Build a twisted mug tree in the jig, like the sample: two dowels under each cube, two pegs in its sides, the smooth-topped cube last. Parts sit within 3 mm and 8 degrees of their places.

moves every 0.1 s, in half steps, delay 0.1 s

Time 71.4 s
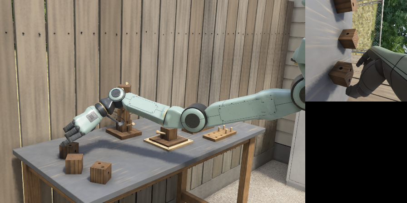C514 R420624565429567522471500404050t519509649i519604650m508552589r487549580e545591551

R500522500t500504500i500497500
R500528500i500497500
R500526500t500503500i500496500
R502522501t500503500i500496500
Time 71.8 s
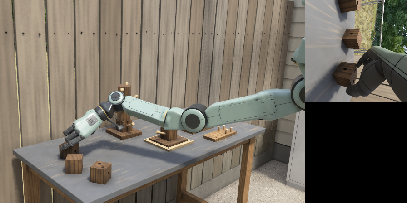C514 R420629565429567522471500404045t519512649i519601650m508552589r487549580e545592551

R502516501t500503500i500496500
R500508500t500503500i500495500
Rt500504500i500495500
Ri500495500
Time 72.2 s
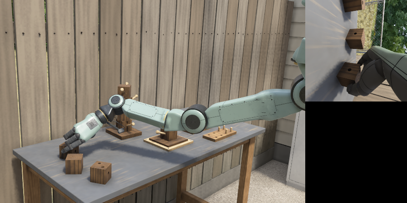C514 R420632565429567522471500404039t519516649i519595650m508552589r487549580e546592551

Rt500504500i500494500
Rt500499500i500498500
Rt501506499i501493499m500500499r500500499
Rt501514498i502486498m500500496r500500496
Rt501520496i502481496
Rt501519497m500500496r500500496
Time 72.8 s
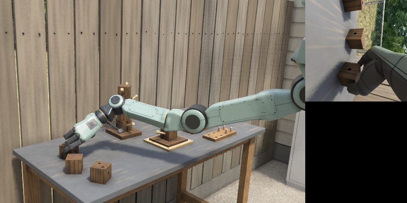C514 R420632565429567522471500404034t520519649i520590650m508552587r487549577e546592551

Rt501521497i502479496m500500496r500500497
Ri503480496m500500496r500500497
R500492500m500500496r500500497e500494500
R500482500m500500496r500501497e500482500
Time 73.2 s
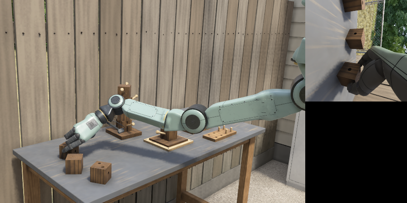C514 R420632565429567522471500404033t520519649i519590650m508552582r487549573e546592551

R500470500e500470500
R502460501m500501497r500501497e502464501
R502452501e502462501
R502450501e500460500
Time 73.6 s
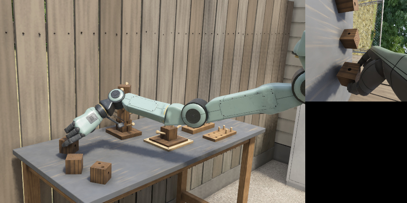C514 R420624566429567522471500404034t520519649i520590650m508553577r487550570e546587551

R500456500m500501499r500501498e500458500
R500460500e500460500
R501460498e500462500
R500458500e500460500
